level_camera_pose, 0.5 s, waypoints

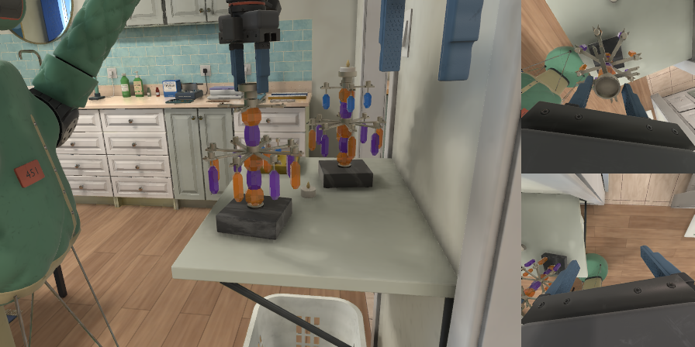R 145 20 367, 0 100 0, 9 0 -100, 110. L -20 67 701, 1 100 0, 68 -1 -74, 53. Base. Camera 345, -1 32 95, 100 4 0
R536505342500600500509500400110 L495517425501600500568499426053 B500500500

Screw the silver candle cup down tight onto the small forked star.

L495517425500600500598500520053
